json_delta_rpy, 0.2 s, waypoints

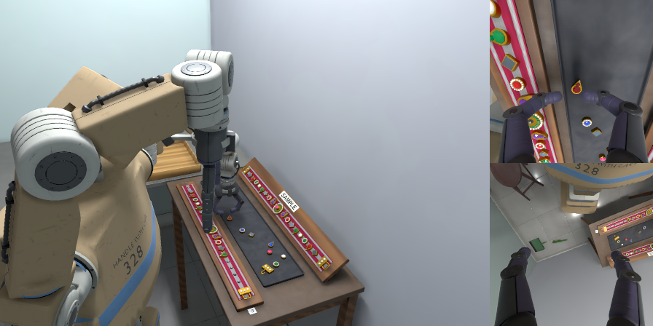R 281 -98 540, 0 0 -100, 0 100 0, 126, tips 0 -74 146, 0 74 147. L 254 543 32, 0 0 -100, 92 39 -1, 26, tips 0 22 130, 0 -21 130. Base. Camera 357 -689 947, -3 87 -49, 100 4 2

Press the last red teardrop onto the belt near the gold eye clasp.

{"right": {"position": {"x": -1.4, "y": -0.4, "z": 0.2}, "rotation": {"roll": 0.1, "pitch": -0.1, "yaw": 0.0}}, "left": {"position": {"x": 7.4, "y": 0.1, "z": -11.8}, "rotation": {"roll": 0.3, "pitch": -0.3, "yaw": 2.0}, "grip": 0.20, "thumb": {"thumb_x": 0.0, "thumb_y": -0.2, "thumb_z": -0.9}, "index": {"index_x": 0.0, "index_y": -0.4, "index_z": 0.2}}, "base": {"forward": -0.2, "left": 0.3, "turn_left": 0.0}}
